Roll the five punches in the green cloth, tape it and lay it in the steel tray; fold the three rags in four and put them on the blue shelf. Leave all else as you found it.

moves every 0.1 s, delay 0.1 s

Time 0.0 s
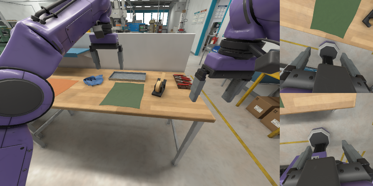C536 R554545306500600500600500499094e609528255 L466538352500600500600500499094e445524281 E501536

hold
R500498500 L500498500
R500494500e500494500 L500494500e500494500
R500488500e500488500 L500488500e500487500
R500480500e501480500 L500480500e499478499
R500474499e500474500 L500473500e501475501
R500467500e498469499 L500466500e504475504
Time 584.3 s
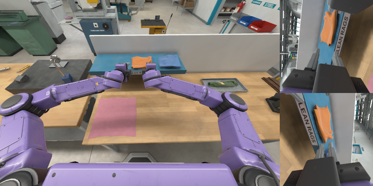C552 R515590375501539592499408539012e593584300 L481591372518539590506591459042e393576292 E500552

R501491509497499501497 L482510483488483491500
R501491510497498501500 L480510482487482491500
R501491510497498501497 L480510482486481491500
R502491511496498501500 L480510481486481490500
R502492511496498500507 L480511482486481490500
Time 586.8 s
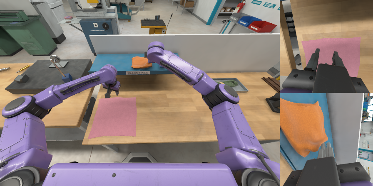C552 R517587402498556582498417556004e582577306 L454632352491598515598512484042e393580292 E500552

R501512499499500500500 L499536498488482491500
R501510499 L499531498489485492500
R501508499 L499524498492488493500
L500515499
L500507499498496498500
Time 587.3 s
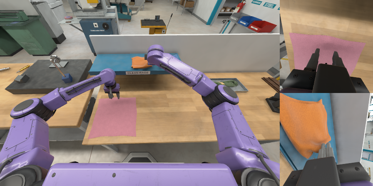C552 R518591402498557582498418557004e583578305 L454644351500600501600500503042e394584292 E500552

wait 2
L500500500
hold
R500500499
R500501497
R500503495
R501505492
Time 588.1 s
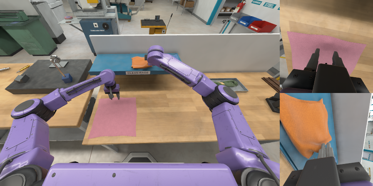C552 R518592401498557582498418557004e584579305 L453644351500600500600500504042e394585292 E500552

R501507489
R501507487
R501507486e507507497
R502506486
R502506486
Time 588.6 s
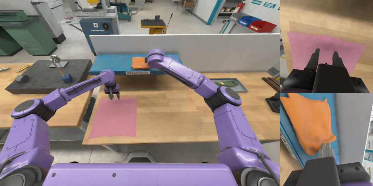C552 R518594397498557582498418557004e587581304 L453644351500600500600500504042e394585292 E500552

R502505485
R502504485
R501503487
R501502490
hold
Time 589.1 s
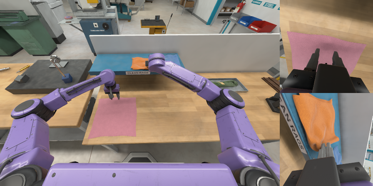C552 R519596391497557582498418557004e590582302 L453644351500600500600500504042e394585292 E500552

R500501497
hold
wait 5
R500501500
hold
hold
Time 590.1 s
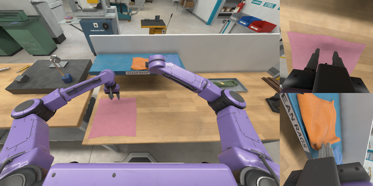C552 R519596390498557582498418557004e590582302 L453644351500600500600500504042e394585292 E500552

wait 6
R500495499
R500489498500500501500
R499481494501500501500
R498477490502500501500
R496478482504500500500e504494499
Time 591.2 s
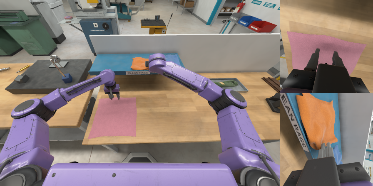C552 R519592389497557582499418556004e591580302 L453644351500600500600500504042e394585292 E500552

R494482476504500500500e505498498
R493487472505500500500e506501497
R493490471504500500500e506501497
R494492475504500500500
R495494480
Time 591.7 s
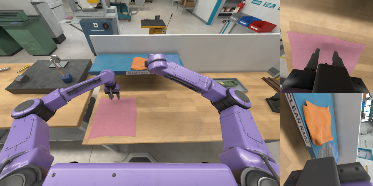C552 R516587380497552585498415552004e593579301 L453644351500600500600500504042e394585292 E500552

hold
hold
R500500498
R500500499
hold
